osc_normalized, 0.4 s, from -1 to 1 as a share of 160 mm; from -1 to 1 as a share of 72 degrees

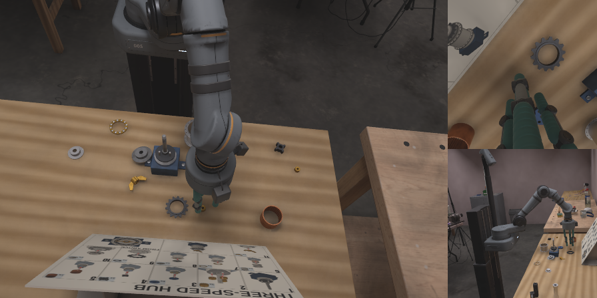R 569 195 50, 3 1 -100, -9 -100 -1, 37. Base. Camera 868 162 795, -52 9 -85, -3 99 12

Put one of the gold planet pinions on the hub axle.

[0.015, 0.007, -0.058, -0.012, 0.027, 0.009, 0.42, 0.000, 0.000, 0.000]
